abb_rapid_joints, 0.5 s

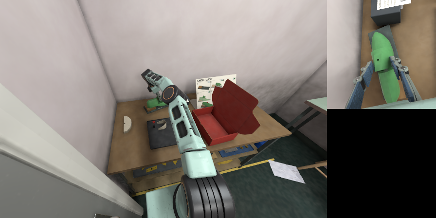R joints 7 77 49 35 -73 71 -78, 804 -20 926, 28 -32 -90, -94 -27 -20, 51. Torso joints 384. Base. Head -13 43. Camera 2 118 1526, 71 -16 -68, -22 -98 0
MoveAbsJ [7.3,76.6,48.6,35.3,-72.8,70.9,-78.0], vmax, fine, tool0;
g_MoveTo 50.8;
Set_torso [384.2];
Set_base [0.0,0.0,0.0];
Set_head [-12.6,43.0];

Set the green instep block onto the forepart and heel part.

MoveAbsJ [7.3,77.1,48.1,36.0,-73.2,69.7,-77.3], vmax, fine, tool0;
g_MoveTo 40.3;
